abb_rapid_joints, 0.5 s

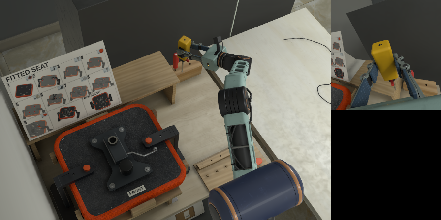R joints 10 48 -30 85 111 64 59, 767 -166 409, 86 40 -33, 42 -91 0, 41. Torso joints 410. Base. Camera -265 526 1865, 46 -27 -84, -47 -88 3
MoveAbsJ [9.8,48.2,-29.6,84.8,110.6,64.4,58.7], vmax, fine, tool0;
g_MoveTo 41.1;
Set_torso [409.8];
Set_base [0.0,0.0,0.0];

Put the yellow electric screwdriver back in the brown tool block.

MoveAbsJ [12.9,62.1,-28.5,66.8,120.4,50.7,63.9], vmax, fine, tool0;
g_MoveTo 27.9;
